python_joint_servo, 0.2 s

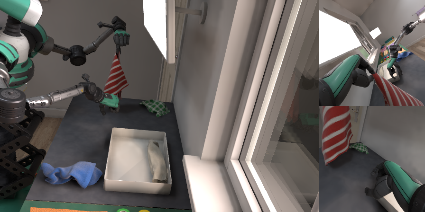R joints 87 62 -84 117 64 -40 45, 534 -97 107, 3 33 -94, 91 37 16, 28, tips 15 17 124, 15 76 126, 7 44 74, -10 40 66, -21 39 59. L joints 67 32 -14 91 103 -85 -36, 540 115 338, 9 -57 -82, -14 81 -57, 0, tips 8 -43 122, 18 -47 122, 7 -45 63, -10 -43 56, -22 -42 51. Torso joints 186. Base. Camera 620 -1410 808, 10 89 -44, 99 -4 13
right.servo_j([1.521, 1.080, -1.465, 2.038, 1.125, -0.701, 0.787])
right.gripper.move(0.028)
right.move_thumb(0.015, 0.017, 0.124)
right.move_index(0.015, 0.076, 0.126)
right.move_middle(0.007, 0.044, 0.074)
right.move_ring(-0.010, 0.040, 0.066)
right.move_little(-0.021, 0.039, 0.059)
left.servo_j([1.171, 0.555, -0.247, 1.595, 1.805, -1.489, -0.628])
left.gripper.move(0.000)
left.move_thumb(0.008, -0.043, 0.122)
left.move_index(0.018, -0.047, 0.122)
left.move_middle(0.007, -0.045, 0.063)
left.move_ring(-0.010, -0.043, 0.056)
left.move_little(-0.022, -0.042, 0.051)
torso.move(0.186)
base.move(0.000, 0.000, 0.000)

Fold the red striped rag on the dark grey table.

right.move_middle(0.007, 0.044, 0.073)
left.move_thumb(0.018, -0.057, 0.116)
left.move_index(0.020, -0.035, 0.117)
left.move_little(-0.021, -0.041, 0.051)
